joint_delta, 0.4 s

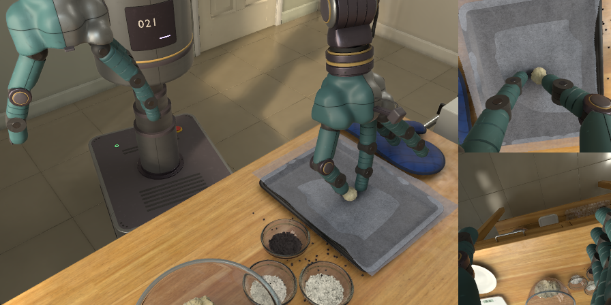R joints 3 36 -2 97 -26 48 -77, 700 -277 208, 0 0 -100, 0 100 0, 202, tips 0 -119 232, 37 116 235, 0 116 235, -37 116 235. L joints -5 64 -11 72 -23 30 112, 920 190 46, 28 3 -96, 9 -100 0, 25, tips 0 28 232, 37 -164 206, 0 -26 251, -37 -164 206. Torso joints 228. Camera 1385 -302 662, -69 31 -66, 42 91 0

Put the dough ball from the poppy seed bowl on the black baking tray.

R500500500500500500500500 L488455497539505508497499t500501500m500501500r500500500
